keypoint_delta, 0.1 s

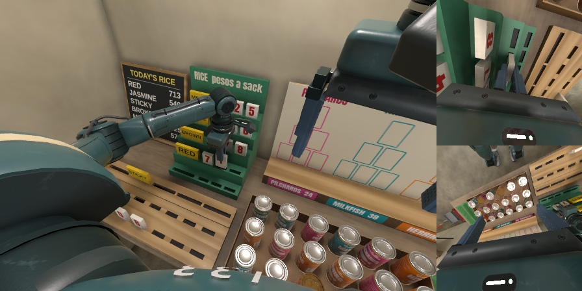R 144 154 133, 0 100 0, -83 0 56, 110. L 10 485 472, 0 100 0, -42 0 -91, 11. Base. Head 34 43. Camera 624, 0 68 73, 100 0 0

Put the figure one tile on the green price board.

L501508500502500504498500496 B500500500 E500500
